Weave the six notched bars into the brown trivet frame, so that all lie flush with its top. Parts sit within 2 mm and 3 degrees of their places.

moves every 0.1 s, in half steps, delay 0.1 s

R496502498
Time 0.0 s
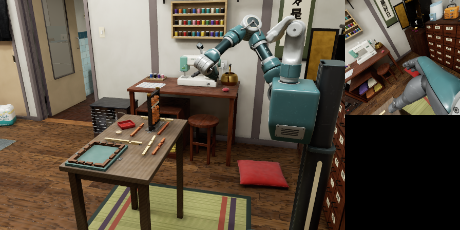C520 R540582620462552576591504542096t515488623i521606624m504606625r487607622l472604602e591524611

hold
Ri501500500r500489501l500498501
Ri502500500m501500500r500458494l502476507
Ri502500500m502500500r502437467l506446496
Rm502500500r503451448l507440468
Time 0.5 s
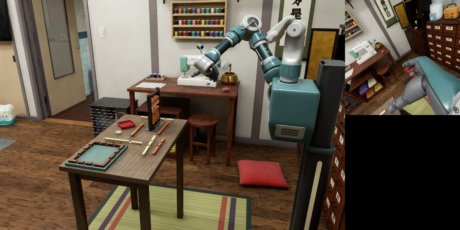C520 R540582619462552576591504542096t515488623i523605624m505606625r488561612l474575609e591524611

Rl505463455
Rl501490466
Rl500500486
Rr500500498l500502495
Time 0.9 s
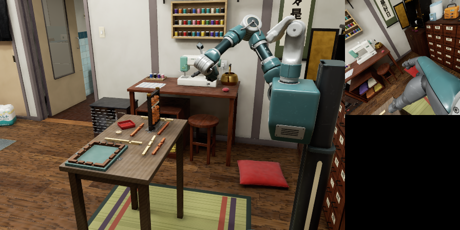C520 R540582619462552576591504542096t515488623i523606624m506606625r490539571l478538563e591524611

R496500500r500501496l500501497
R496492500e519484503
R496482498r500500498e519472503
R496472498r500500499e516462504
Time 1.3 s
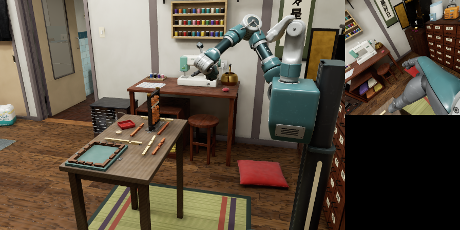C520 R540580620462552576591504542096t515488623i523606624m506606625r490540567l478539560e591522611

R496464498e516454504
R496454500e519448503
R496446498e523446503
R496448498e523448503
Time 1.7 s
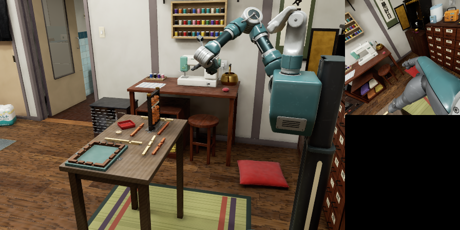C520 R540571620462552576591504542096t515488623i523606624m506606625r490540566l478539560e592513611

R496456498e521450504
R496460500e519450503
R496460500e519450503
R496460498e519450503
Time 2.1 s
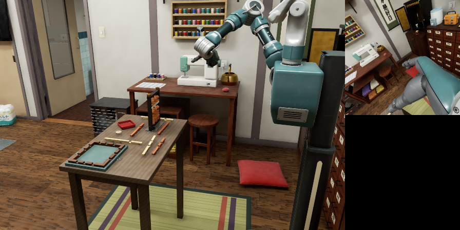C520 R540561620462552576591504542096t515488623i523606624m506606625r490540566l478539560e592504611

R496458498e519450503
R496456498e519450503
R496458500e519450503
R496460498e519450503
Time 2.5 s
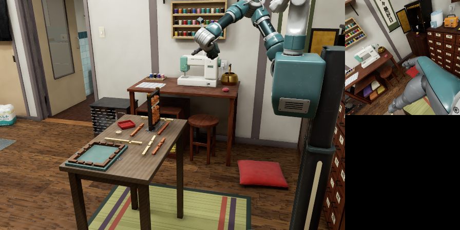C520 R540552620462552576591504542096t515488623i523606624m506606625r490540566l478539560e592495611

R496462498e519450503
R495460497e519450503
R494458499e521450504
R496460500e518452505
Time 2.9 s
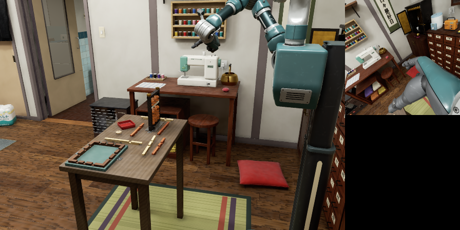C520 R540543619462552576591504542096t515488623i523606624m506606625r490540566l478539560e592486611

R496458498e520450506
R496458498e521448504
R496458498e521448504
R496458498e521448504
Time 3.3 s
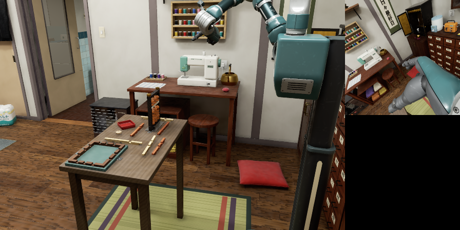C520 R541534620462552576591504542096t515488623i523606624m506606625r490540566l478539560e592476611

R496458500e521448504
R494460499e519450503
R494466499e516452504
R495474497e515458505
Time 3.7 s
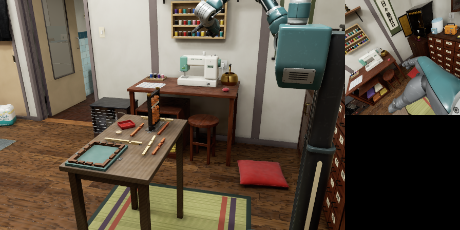C520 R540525620462552576591504542096t515488623i523606624m506606625r490540566l478539560e591467611

R496484498e518470505
hold
hold
hold
B502499501
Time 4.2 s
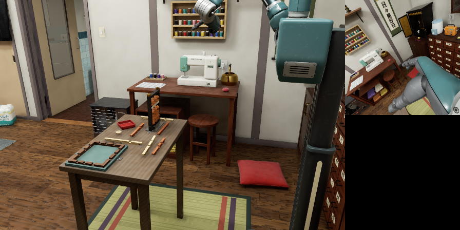C520 R541523620462552576591504542096t515488623i523606624m506606625r490540566l478539560e591465611

B506496504
B513492508
B521487512
B528483515
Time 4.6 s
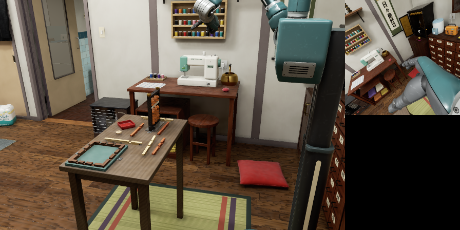C520 R537523621461552576590504543096t515488623i523606624m506606625r490540566l478539560e585465615

B534479518
B540475522
B545473525
B549470527
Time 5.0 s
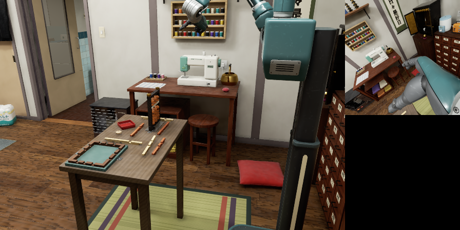C520 R520523630457552574588504548096t515488623i523606624m506606625r490540566l478539560e568465627

B553469529
B556467531
B558466533
B559464533
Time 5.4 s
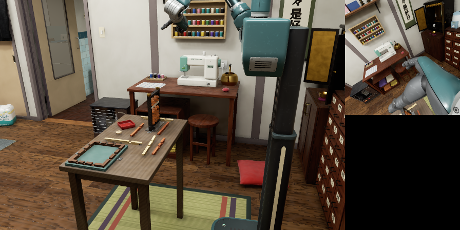C520 R494523640451552570583504555096t515488623i523606624m506606625r490540566l478539560e541465641

B560464534
B563465536
B562464532
B558465530
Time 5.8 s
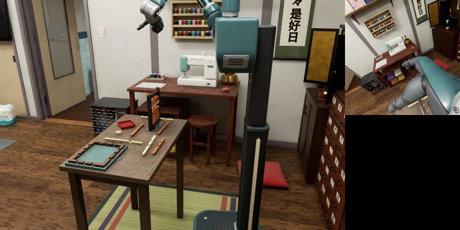C520 R462524649445553564577504563096t515488623i523606624m506606625r490540566l478539560e513464655

B553467530
B549470528
B545473526
B541475523
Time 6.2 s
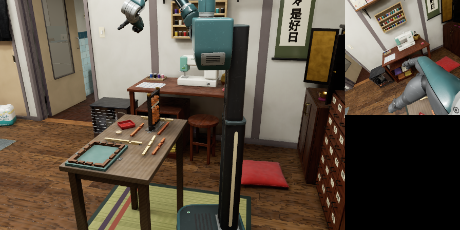C520 R436523653439552560572504570096t515488623i523606624m506606625r490540566l478539560e486463664

B536478520
B530481517
B524486514
B517489510
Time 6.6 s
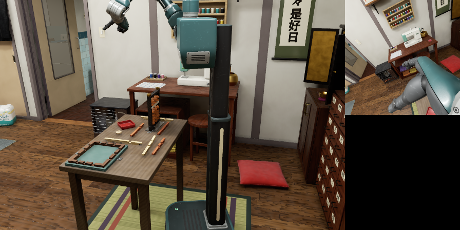C520 R417523656436553556568504573096t515488623i523606624m506606625r490540566l478539560e469463669

B510494506
hold
hold
hold
